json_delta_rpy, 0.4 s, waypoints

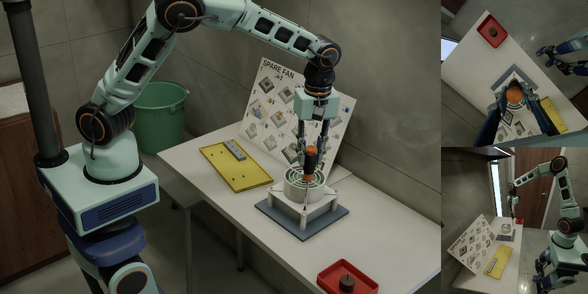R 441 -289 256, 0 0 -100, -88 48 0, 33. Base. Camera -381 -992 955, 51 67 -54, 80 -61 0

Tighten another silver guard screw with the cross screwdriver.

{"arm": {"position": {"x": -0.3, "y": 0.5, "z": -2.9}, "rotation": {"roll": 0.1, "pitch": 0.2, "yaw": -52.9}, "grip": 0.00}, "base": {"forward": -0.1, "left": 0.2, "turn_left": 0.0}}
